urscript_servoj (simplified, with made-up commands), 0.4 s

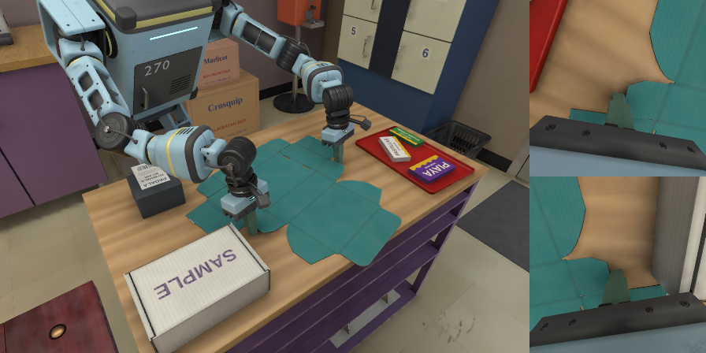R joints 88 15 -47 55 42 -87 26, 682 -203 16, 17 0 -98, 0 -100 0, 0. L joints 95 19 -66 55 58 -80 31, 682 197 15, 18 0 -98, -1 -100 0, 0. Torso joints 387. Base. Camera 1073 -582 624, -53 57 -63, 74 67 0
right: servoj([1.5277, 0.2611, -0.8236, 0.9577, 0.7349, -1.5253, 0.4484])
right: rq_move(255)
left: servoj([1.6543, 0.3285, -1.1593, 0.9527, 1.0062, -1.4031, 0.5498])
left: rq_move(255)
set_torso([0.387])
set_base([0.000, 0.000, 0.0000])

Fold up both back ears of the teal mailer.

right: servoj([1.5702, 0.2315, -0.8168, 0.9938, 0.7329, -1.6005, 0.4909])
left: servoj([1.6559, 0.3228, -1.1586, 0.9493, 1.0047, -1.4030, 0.5519])
